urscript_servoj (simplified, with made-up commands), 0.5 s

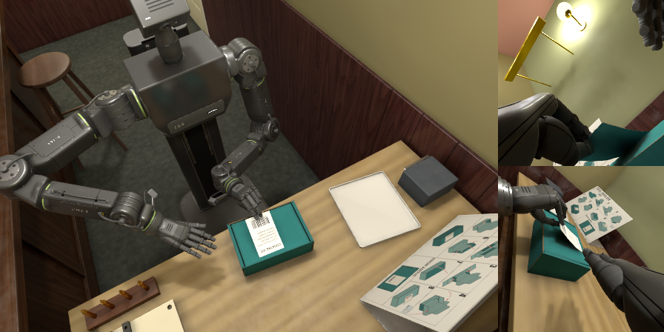R joints 106 73 -122 129 70 -31 19, 443 -190 965, 10 10 -99, 70 70 14, 25, tips 47 87 62, 22 120 81, 4 129 86, -15 122 81, -33 104 72. L joints 7 9 -57 110 -90 -68 78, 475 15 966, 92 19 -35, -35 -5 -94, 0, tips 13 -30 104, 19 -39 104, 5 -41 104, -9 -36 47, -18 -35 43. Torso joints 730. Base. Camera 887 -135 1818, -55 20 -81, 47 88 -10
right: servoj([1.8585, 1.2823, -2.1244, 2.2520, 1.2150, -0.5349, 0.3297])
right: rq_move(177)
right: set_thumb([0.047, 0.087, 0.062])
right: set_index([0.022, 0.120, 0.081])
right: set_middle([0.004, 0.129, 0.086])
right: set_ring([-0.015, 0.122, 0.081])
right: set_little([-0.033, 0.104, 0.072])
left: servoj([0.1306, 0.1624, -0.9892, 1.9138, -1.5690, -1.1794, 1.3636])
left: rq_move(255)
left: set_thumb([0.013, -0.030, 0.104])
left: set_index([0.019, -0.039, 0.104])
left: set_middle([0.005, -0.041, 0.104])
left: set_ring([-0.009, -0.036, 0.047])
left: set_little([-0.018, -0.035, 0.043])
set_torso([0.730])
set_base([0.000, 0.000, 0.0000])

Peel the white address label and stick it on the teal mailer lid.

right: rq_move(178)
right: set_thumb([0.047, 0.088, 0.062])
left: servoj([0.1000, 0.1608, -0.9820, 1.9270, -1.5203, -1.1759, 1.3153])
left: set_thumb([0.015, -0.038, 0.101])
left: set_index([0.018, -0.037, 0.103])
left: set_middle([0.005, -0.039, 0.103])
